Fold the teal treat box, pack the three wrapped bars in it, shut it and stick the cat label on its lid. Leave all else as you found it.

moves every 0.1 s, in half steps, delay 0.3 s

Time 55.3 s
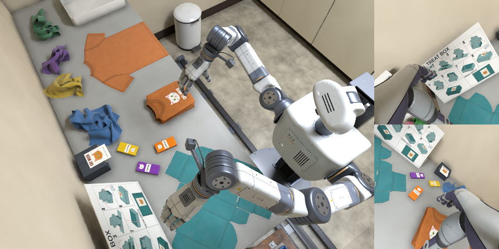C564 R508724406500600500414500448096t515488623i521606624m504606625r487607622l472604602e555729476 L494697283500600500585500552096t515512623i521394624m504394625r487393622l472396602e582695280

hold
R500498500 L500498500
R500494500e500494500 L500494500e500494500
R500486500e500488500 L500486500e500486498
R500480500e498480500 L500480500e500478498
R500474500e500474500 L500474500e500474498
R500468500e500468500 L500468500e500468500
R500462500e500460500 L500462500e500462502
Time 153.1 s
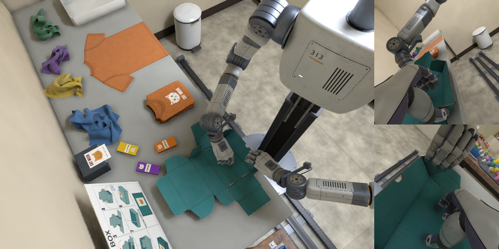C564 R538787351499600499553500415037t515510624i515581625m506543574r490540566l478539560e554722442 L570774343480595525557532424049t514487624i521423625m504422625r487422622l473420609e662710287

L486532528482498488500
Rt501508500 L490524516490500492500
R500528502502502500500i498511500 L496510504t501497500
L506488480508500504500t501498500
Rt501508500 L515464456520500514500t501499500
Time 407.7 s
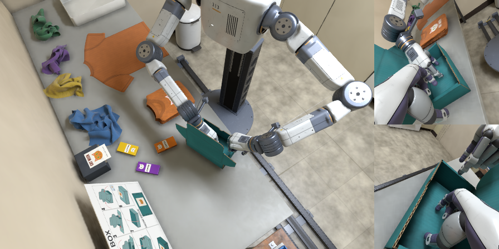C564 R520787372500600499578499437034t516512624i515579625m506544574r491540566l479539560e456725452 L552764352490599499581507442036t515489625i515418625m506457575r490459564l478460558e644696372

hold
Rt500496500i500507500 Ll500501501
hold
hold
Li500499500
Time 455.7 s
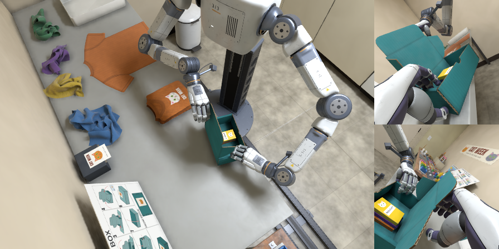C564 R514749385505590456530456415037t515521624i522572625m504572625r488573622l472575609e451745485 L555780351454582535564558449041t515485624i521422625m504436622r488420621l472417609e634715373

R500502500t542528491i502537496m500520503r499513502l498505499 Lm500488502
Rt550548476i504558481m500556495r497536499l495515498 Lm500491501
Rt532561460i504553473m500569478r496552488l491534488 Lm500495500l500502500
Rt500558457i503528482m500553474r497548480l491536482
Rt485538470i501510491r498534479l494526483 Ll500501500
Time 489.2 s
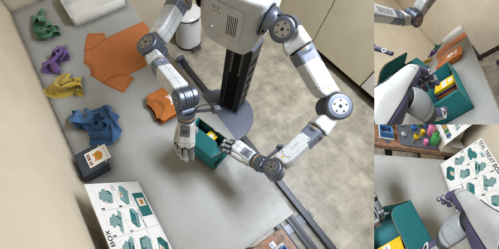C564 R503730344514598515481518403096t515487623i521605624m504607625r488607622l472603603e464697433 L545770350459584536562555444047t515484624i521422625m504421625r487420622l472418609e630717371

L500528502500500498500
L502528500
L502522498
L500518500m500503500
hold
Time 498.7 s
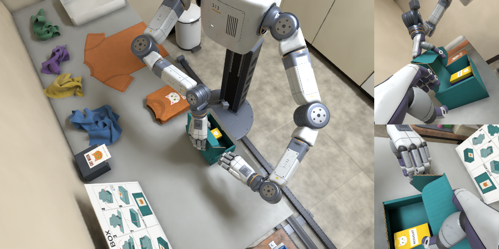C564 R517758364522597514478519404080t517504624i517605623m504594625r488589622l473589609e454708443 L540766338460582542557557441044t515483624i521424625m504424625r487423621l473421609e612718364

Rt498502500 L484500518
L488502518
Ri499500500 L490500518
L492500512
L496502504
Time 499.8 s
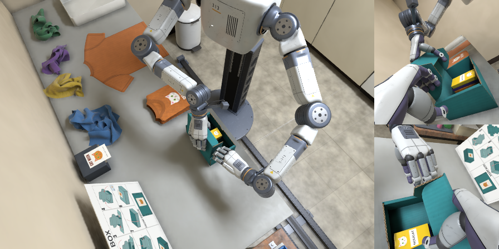C564 R517759364522597514478519404080t516504625i516605623m504594625r488589622l473590609e454709443 L535765343461582542556557441043t515483624i521424625m504425625r487423621l473421609e614719365

R510514506492500520500t500503500i504490503m500498500 L506512504
R512516506490500522500t500509500i503490502m500497500 L506514502
R514516508488498524500t501517500i501489502m500496500 L508516504
R514518508488498524500t501514500e520512490 L508516504m500498500
R514520508488498524500t500507500i501489502m500497500r500498500l499501500e526528494 L510516504
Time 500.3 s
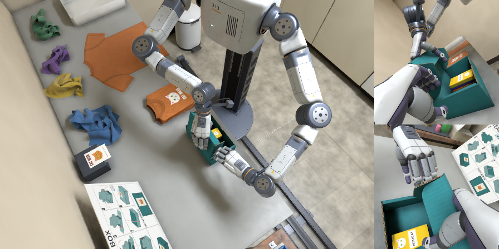C564 R518760365510599506476508403078t515504625i519601625m504593625r488590622l473588609e457708441 L536767344461582542556558441044t515483624i521424625m504424626r487423621l473421609e615719365

R514520508488500524500t499498499i501491501e530538498 L510514504500502500500
R514520510488500524500t499496500i501493501m500499500e532540500 L510514504500504500500
R512522508490498524500t499495500i501494501m500501500e532540502 L508516502500506500500
R510520508492498522500e530540504 L508514502500506500500m500500499
R508520506492500520500t499497500i501495501e526532504 L506512502500506500500m500501499
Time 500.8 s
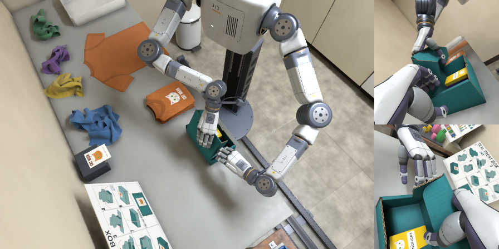C564 R521763366489599492476489404067t517512625i519599625m504588625r488588622l472589609e463715440 L539771345461582542556558440045t515483624i521424625m504422626r487423621l473421609e616720366

R506520504494500518500m500501500e524526504 L504512500m500502500
R504516502496498514500t499498500e518522504 L504508498498504498500
R502514502498498510500i502495501e512520506 L504506500
R500510500500500506500 L504504500500506500500
R498508500t498499499 L504508500502508500500
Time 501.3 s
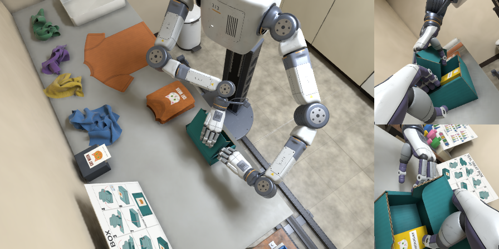C564 R523766368472594482479476405073t517507625i519600624m504589625r488588622l472589609e469723441 L541774346463582544553558438044t515483624i521424625m504423625r487423621l473421609e614721366

L502512498500506500500
L502514498500504500500
Rt498500500m500501500 L504520498
L502522500500502498500
L502522500
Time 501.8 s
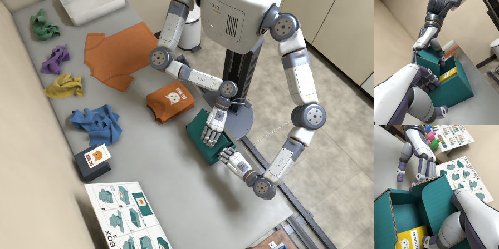C564 R523766368469593480480473406075t517505624i519601624m504590625r488588622l472589609e470724442 L542775346465582546549558435045t515483624i521424625m504422625r487423621l473421609e611722366

L500520502498502496500i500503500m500506500
Lm501508500
Li500505500m501509500
Rt499500500i501496501 Lm501510500
R498504500506502494500i500499500e502514508 Li499506500m501511500
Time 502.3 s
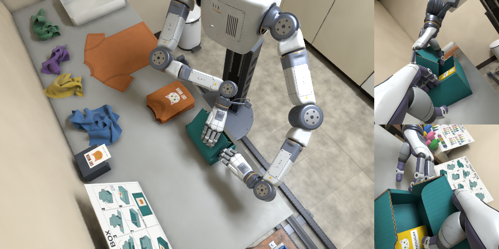C564 R523766368469593480479473406076t517504624i519601624m504590625r488588622l472589609e470724442 L542776345464581547548559435048t515483624i521421625m504418625r487423621l473421609e609722365

R498502502508506488500t500499500i500501500m500501500r500501500l500501500 Lm500512499
R498500502510508484500t500497500i500502500m500503500r500504500l500503499 Li499506499
R498500502510510484500t500496500i500501501m500503500 Lm501513499
R498500502510510484500l500503499 Li500506499
R498500502510510484500t499499500 Lm501514498
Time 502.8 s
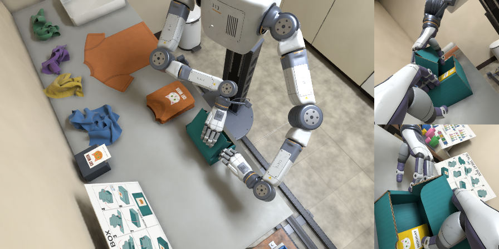C564 R524766369475596485474479406082t518503624i519606623m504593625r488590622l472590609e471726443 L542776345464580547547559435047t515483624i521422626m503420626r487423621l473421609e609722365

R498500502510510484500m500498500 Li500506499
R498500502510510484500t496503500i502495502m501498500r500504500l500504498e494494500 Lm501515498
R498500504510510482500t497511501i502491503m501495501e488484494
R500500504510510482500t498519501i501487505m500491501 Lm501515498
R500500506510508484500t500520500i500483505m500488501
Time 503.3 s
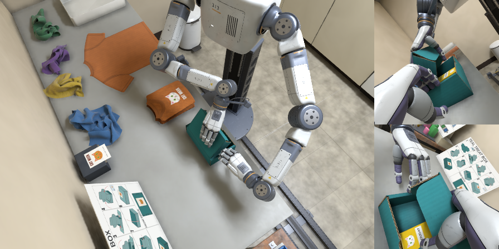C564 R525764370488599494463490408090t518500624i519610622m504600625r488593622l472593608e471727443 L542776345464580547547560435045t515483624i521424625m504421625r487423621l473421609e609722365

R502502506510508486500t501514499i499482505m500486500 Lm500516498
R506508508508508490500t500506499i500489503m500493500 Li499506500
R510516508504506498500t499498500i501495502m500498500 Li499505500m500518496
R512522508498504508500t498494500i501498501m500500501
R514528508494502518500t498493500i500498500 Lm500519495
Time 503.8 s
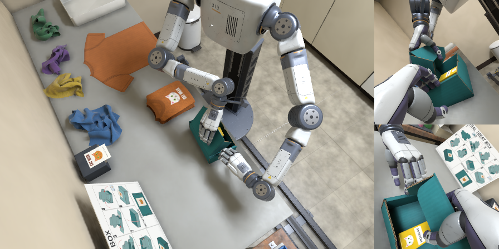C564 R525762371500600498454498411067t519516625i519603625m504593625r488596622l473593608e470727444 L542775346464580548547560435046t515483624i521424625m504420626r487423621l473421609e609723365

R512530508494500520500t498494500i500498501m500499500 Lm500520495
R508530506496500516500t498495500i500498501m501499500
R504522502500500508500i500498501 Lm500496501
Rt498498500i500498501 L498516502i500510500m500487503
Rt498503500i500495502m501495501 Li500512500m500487503
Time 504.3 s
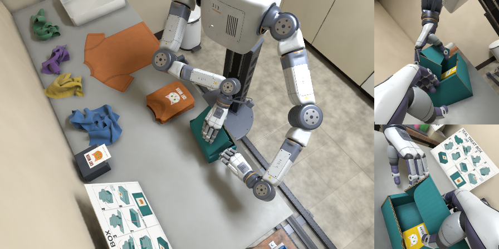C564 R528766373486599489453484413081t519506625i520606624m503597625r488596622l473593608e474729443 L543776345465581548547559435039t515483624i520419626m504439622r487423621l473421609e609723365

Rm501494500 Li500512499m500493501
Rt499503500i500496501m501496500l500502499 Li500512499
R498510500506500496500t499500500i500499500m500499500l500501500 Li500513498
R500508500508504494500t500498500i500501500m500501500r500501500 Li500514498
R500506500510506492500t500496500m500503500r500504500l500504499e504498498
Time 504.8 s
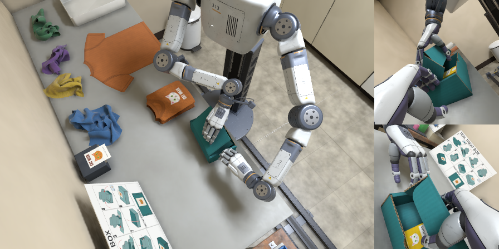C564 R528767373485598489453483413082t518505625i520607624m503598625r488596622l473593608e475729443 L542776345465581548548559435045t515483624i521420626m504424625r487423621l473421609e609722365

R500506500510506490500t500494500m500505500r500506500l500505498 Li500514498
R500504500508506490500t497486498i501497501m501507501r500507500l500509496 Li500515498
R500504500508506490500t496485497i501495502m501506501r500506500l499508496
R500502498510506490500t495487496l499506497e502498498 Li500516498
R500502498510508486500t495494497i501493503m500498500e496490494
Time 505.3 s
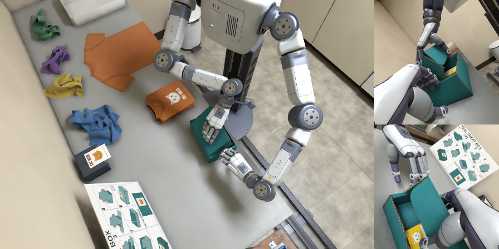C564 R529766374491599493448489415096t519496625i520610622m503605625r488602622l473598605e475729443 L542776345465581548548559435045t515483624i521421626m504424625r487423621l473421609e609722365

R498498496514508478500t495498498i501492503e486484494 Li500517497
R494494494516506472500t497504501i500491504m500496500r500498500l500499501e478482496
R494494494518508470500t499507503i500490504m500495500e476480498 Li500518497
R498498494516508472500t501514505i499492503m500499500r500496500l500497502e480480496
R502506496510504486500t501518505i499492503m500498501e490482494 Li500518497
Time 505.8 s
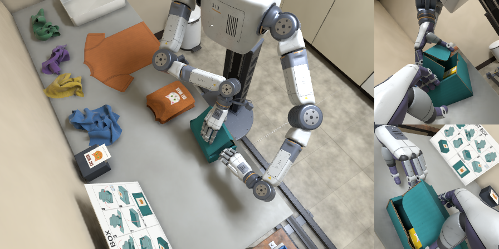C564 R529764373506600501442505419096t513483620i522610623m504606625r488605622l472604603e473726441 L542776345465581548548559435045t515483624i521421625m504424625r487423621l473421609e609722365

R504514496502502502500t501515503i498493502 Li499518497
R504520496500500510500t501512502e508492490 Li499519497
R504522496500500510500t501510501i499493502e508494492
Rt501511501i499492503m501496501r500499500
Rt501512501i499491503l500499500
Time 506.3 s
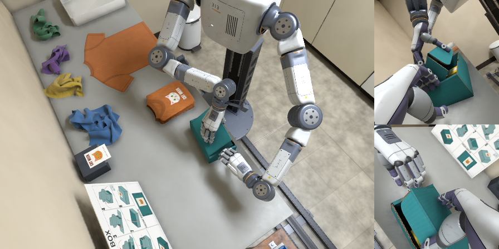C564 R530764373513599504440512421094t515497625i522607623m503605625r488601622l472600605e471721439 L542776346465581548548559435044t515483624i521422625m504424625r487423621l473421609e608722365

Rt500512501i499490503m501495501r500498500
Rt500512500 Li500518497
Rt500513500i499489503 Li500519497
R498514496t501514500i499488503m501494500
Rt501513500i499487504m501492501r500498500l499501499
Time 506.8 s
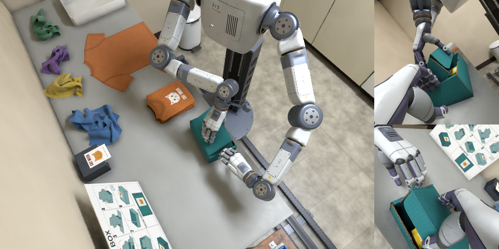C564 R530765373510599503439509421088t515502625i521607624m503605625r488599622l473596606e472721439 L542776346465581547548559435044t515483624i521423625m504424625r487423621l473421609e608722365

Rt500508500i499489503m501494500r500497500 Li500519496
Rt500503500i500491503
R498514496506498498500t500499500i500493502m501496500
R502518496504500502500t500499500
R506524498500500510500t499500500i499494502
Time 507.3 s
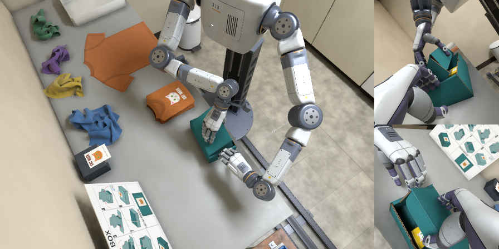C564 R530765373510599502439508421085t516505625i521606624m503604625r488597622l473594607e472721439 L542776346465581548548559435044t515483624i521423626m504424625r487423621l473421609e608722365

R508528500500500512500t499501501r500501500l499504498
R508530502500500512500t499497501i500497501r500502500l499505498
R506526502t499489499i501500500m501503501r500508500l499509496
R504520502t499490498i500501500r500508500l499509495
R500514500508498494500t498493498i500499500m501502501r500507500l500506496
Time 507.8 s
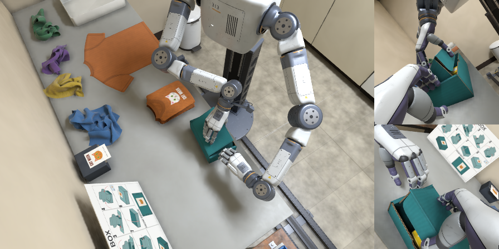C564 R531767373500600497438498422092t517498625i521606624m503603624r488597622l473595607e475721438 L542775346465581548548559435044t515483624i521424625m504424625r487423621l473421609e608722365

R500512500508498494500t498496499
R502510500508500494500t499499500
Rm500499501
R502510500506500496500i500497501 Li499518496
Ri500496502m500497502
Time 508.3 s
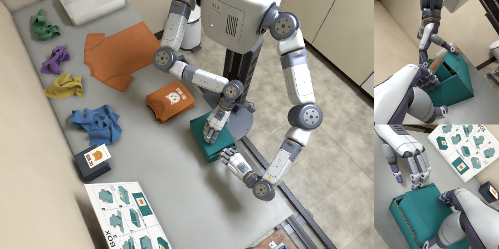C564 R532768374501600499438500421096t515486623i521608623m504609624r488607622l473601604e475722438 L542776346465580548548559435044t515483624i521424625m504424625r487423621l473421609e609722365

R500510498m500496502
Ri500495502m500494502 Li499519496
hold
R500514498504500500500m500493501
R502522498502498504500i499496501
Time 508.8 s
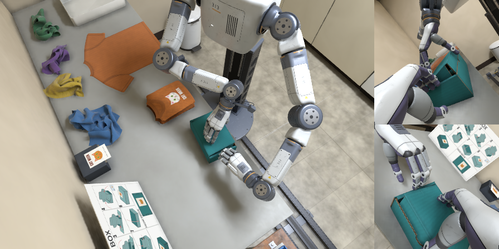C564 R532768374502600500438501421096t515488623i521607624m504610625r488607622l473601604e475722438 L542776346465581548548559435044t515483624i521423625m504424625r487423621l473421609e609722365

R504526500m500493501 Li500519496
R504524500502500500500m500493501
R502516498i500501500m500492501
R500504498i501503499m500491502
R506498502i501503499m500490502
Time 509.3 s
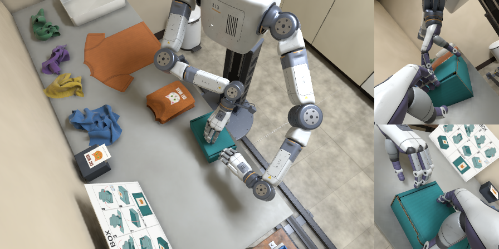C564 R532771375499600498439498421096t515487623i520602625m504609625r488607622l473601604e476723438 L542776346465581548547559435044t515483624i521423625m504424625r487423621l473421609e609722365

R516494508
R528494514
R538496521m500502500e520500492
R544500523m500505499e530510496
R544502519m500506499e536518501 Li500520496
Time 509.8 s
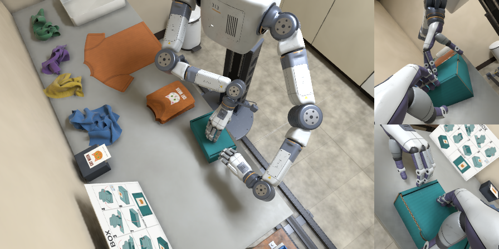C564 R536770377500600499439499421096t515487623i521603625m504600626r488607622l473601604e478723438 L542776346465580548547559435044t515483624i521423625m504424625r487423621l473421609e609722365

R540506515e530506496
R526508508e518496492
R510506500
Li499520496
hold
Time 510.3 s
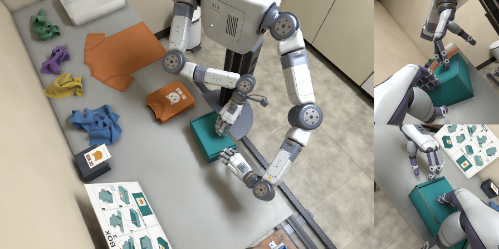C564 R546770383500600499439499421096t515487623i521603625m504606625r488607622l473601604e485725437 L542776346465580548548559435044t515483624i521423625m504424625r487423621l473421609e608722365

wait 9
Li500521496
hold
R500502496
Li499521496
hold
hold
hold
hold
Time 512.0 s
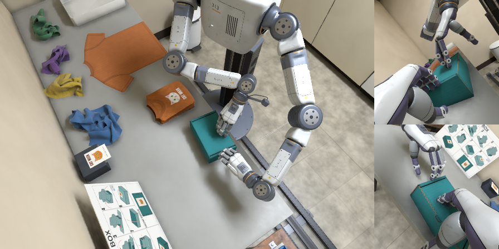C564 R546770383500600500439500421096t515487623i521603625m504606625r488607622l473601604e485725436 L542776346465580548547559435044t515483624i521424625m504424625r487423621l473421609e609722365

hold
Li499521495
hold
hold
hold
hold
hold
hold
Li500521495
hold
hold
hold
hold
hold
hold
hold
hold
hold
hold
hold
hold
Li500521496
hold
hold
hold
hold
Li499521495
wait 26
R496500498t500503501i500501500m500499500r500499500l499500500
R480490514494494504500t500516502i500489500m500488500r500488500l500495503e478516516
R466480527488490508500e462530531
R468486528482484510500i500491500m500488500r500490499l500496502e463538539
R478498518476480514500t500502500i500497500m500495500e473538540
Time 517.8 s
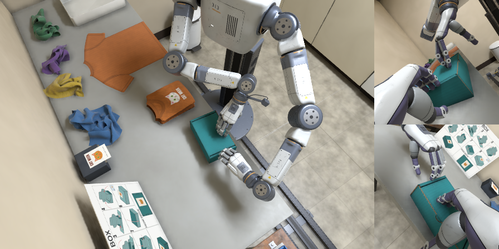C564 R546770383500600499439499421096t515489623i521603625m504605625r488606622l473600605e483726438 L542776346465580548547559435044t515483624i521424625m504424625r487423621l473421609e609722365

R488508514474480516500m500499500r500496500l500496502e479540542
R490510512474480516500t500506500i500495500m500499500e479538544
R486512510474478516500t500502500i500499500e475538548
R482516508474480516500t500509500i500496500m500496500e471534550
R476524500482486510500t500497500i500502500m500499500e471520540
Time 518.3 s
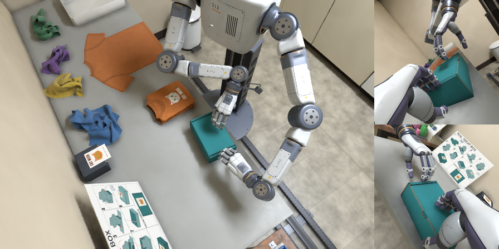C564 R539767389490597478454476415074t515503625i521590626m504592625r488592622l472593608e476736449 L542776346465580548547559435044t515483624i521424625m504424625r487423621l473421609e609722365

R472528492492492504500e470504526 L504520498496498496500
R466522485498496502500t500495499 L506520500496492496500
R464510487500496500500 L508518500496484496500
R462502487500494500500 L510518502496478496500
R462500487500492500500 L510518504496476496500
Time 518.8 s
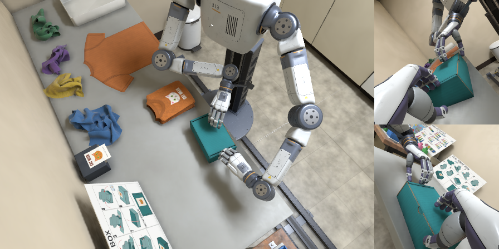C564 R532772389485591461468458415071t515504625i521589626m504590625r488591622l473592608e468740458 L542776346464580548548559436044t515483624i521424625m504424625r487423621l473421609e610722366

R460502487500492500500t498501500 L510518504496474496500
R458502483500492500500t497501500e458476511 L512520506496470496500i499518496
R458502479500492500500e460474509 L512520506496470496500
R458502477500492500500t497502500e462474509 L512520508498470496500
R458502475502492500500 L510520508498468496500i500516497
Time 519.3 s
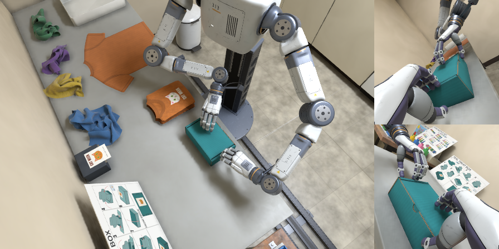C564 R523772386488591460474458413073t517502624i521590626m504590625r488591622l473592608e457736461 L543775346456581539561559447042t515483624i521426625m504424625r487423621l473421609e625721370

R458502473500490500500t497502501 L510520508498468496500
R462502473500490500500 L510520508498470496500i501515497
R466502471500492500500t497503500 L510520508498472496500i501515497
R470502470500492500500 L508520510498472494500i501514498
R470502470500492500500e480476500 L508520510498474494500
